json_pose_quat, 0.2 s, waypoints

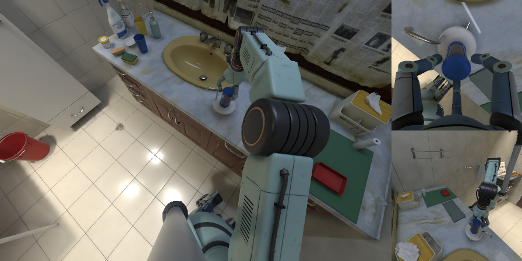R 358 555 142, -1 0 -100, 70 -72 -1, 64, tips 0 -40 146, 34 20 146, -35 20 147. Camera 2 260 671, 19 34 -92, 87 -49 0
{"arm": {"position": [0.358, 0.555, 0.142], "rotation": [0.002, -0.927, -0.375, 0.005], "gripper": 0.064, "thumb": [0.000, -0.040, 0.146], "index": [0.034, 0.020, 0.146], "middle": [-0.035, 0.020, 0.147]}}

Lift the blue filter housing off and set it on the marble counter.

{"arm": {"position": [0.359, 0.555, 0.142], "rotation": [0.003, -0.990, -0.144, 0.005], "index": [0.035, 0.021, 0.146], "middle": [-0.035, 0.021, 0.147]}}
